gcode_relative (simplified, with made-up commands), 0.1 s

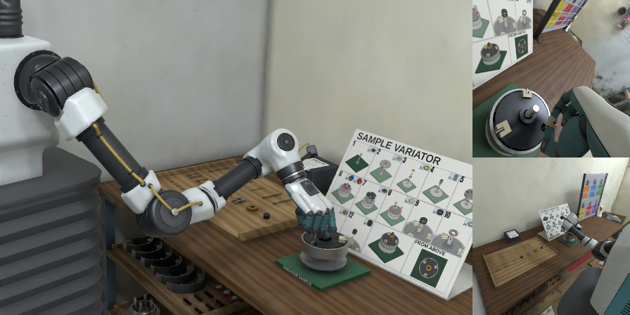R 447 -519 96, 0 -3 -100, 2 -100 3, 5, tips 18 32 106, 18 60 108, 7 45 63, -10 42 56, -22 41 51. Base. Camera -697 -1370 761, 68 66 -32, 71 -71 4

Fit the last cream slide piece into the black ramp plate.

G91 G1 X0.4 Y0.6 Z-2.9 A0.0 B0.0 C0.0 S0.0
